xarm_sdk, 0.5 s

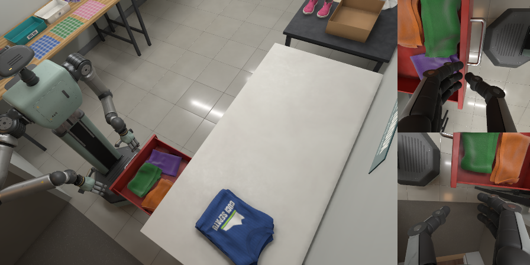R 404 -223 876, 19 18 -97, 96 19 22, 53, tips 0 -36 145, 23 34 147, 0 35 146, -23 34 146. L 370 104 839, 17 -9 -98, -98 1 -18, 3, tips 0 11 145, 23 -10 147, 0 -10 147, -23 -10 147. Base. Camera 1356 -212 2266, -40 37 -84, 82 56 -14
right.set_servo_cartesian([404.1, -223.0, 875.6, 167.2, -7.9, 102.9])
right.set_gripper_position(358)
right.move_thumb(0.0, -36.2, 144.9)
right.move_index(23.0, 34.4, 146.7)
right.move_middle(0.0, 34.5, 146.4)
right.move_ring(-23.0, 34.3, 146.4)
left.set_servo_cartesian([369.7, 104.1, 839.2, -169.9, -4.9, -91.6])
left.set_gripper_position(21)
left.move_thumb(0.0, 11.2, 145.0)
left.move_index(23.0, -9.7, 146.7)
left.move_middle(0.0, -9.6, 146.6)
left.move_ring(-23.0, -9.8, 146.7)
base.move(0.0, 0.0, 0.0)

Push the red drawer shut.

right.set_servo_cartesian([406.1, -221.1, 875.5, 167.5, -7.8, 102.9])
right.set_gripper_position(357)
right.move_thumb(0.0, -35.9, 144.9)
right.move_index(23.0, 34.1, 146.7)
right.move_middle(0.0, 35.5, 146.3)
right.move_ring(-23.0, 34.4, 146.4)
left.set_servo_cartesian([371.8, 105.8, 837.9, -170.1, -5.1, -91.6])
left.set_gripper_position(25)
left.move_thumb(0.0, 11.7, 145.3)
left.move_index(23.0, -10.1, 147.1)
left.move_middle(0.0, -10.0, 147.0)
left.move_ring(-23.0, -10.2, 147.1)
base.move(2.4, 2.0, 0.0)
